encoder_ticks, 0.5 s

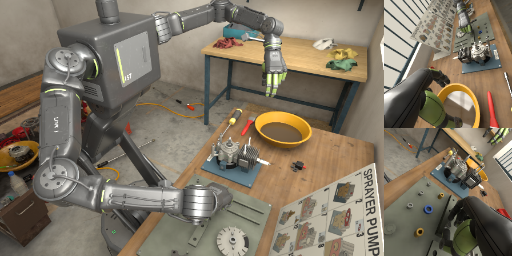R joints 52 45 -61 77 103 -69 -72, 489 -197 847, -1 7 -100, 0 100 7, 10, tips 17 29 106, 18 65 108, 6 44 75, -10 40 66, -22 39 59. L joints 106 66 -108 95 119 -55 -40, 493 277 1029, 0 -1 -100, -49 87 -1, 77, tips 15 -1 124, 24 -92 125, 6 -93 125, -10 -41 66, -21 -39 60. Torso joints 449. Base. Camera 662 -599 1476, -40 69 -60, 87 49 -2
2642,2555,1359,2926,3221,1261,1229,10,17,29,106,18,65,108,6,44,75,-10,40,66,-22,39,59,3252,2793,821,3134,3406,1421,1592,77,15,-1,124,24,-92,125,6,-93,125,-10,-41,66,-21,-39,60,449,0,0,2048

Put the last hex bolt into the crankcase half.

2642,2555,1359,2927,3221,1262,1230,1,17,34,106,18,57,108,6,44,75,-10,40,66,-21,39,59,3252,2793,821,3134,3406,1421,1592,77,15,-1,125,24,-93,126,6,-93,126,-10,-41,65,-21,-39,59,449,0,0,2048
